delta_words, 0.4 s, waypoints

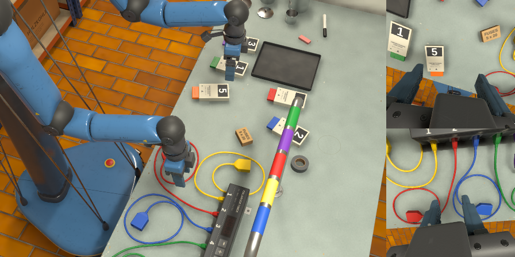R -39 1260 732, 11 99 -3, -25 0 -97, 39. L 118 1205 1115, 0 100 0, -17 0 -99, 94. Camera 1427, -1 81 58, 100 1 0

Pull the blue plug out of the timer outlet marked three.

R right 64 down 61 near 103 tipnear 3 cw 5 tipright 8 close 3 L right 0
